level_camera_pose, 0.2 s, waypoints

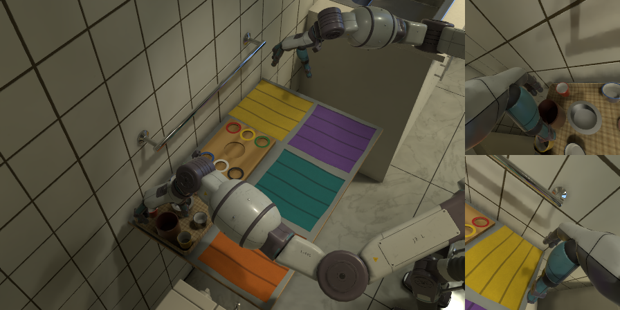R 198 1112 1317, 0 100 0, -85 0 52, 119, tips 21 -14 152, 30 130 154, 6 130 155. L -234 1173 716, 1 100 0, 100 -1 6, 100, tips 22 3 153, 30 -118 155, 6 -118 154. Base. Camera 1278, -2 78 63, 100 2 0
R549778579500600500415500552119t500500500i500500500m500500500 L441793429501600500600499506100t500500500i500500500m500500500 B500500500

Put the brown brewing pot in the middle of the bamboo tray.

L441796429500600500600500507100
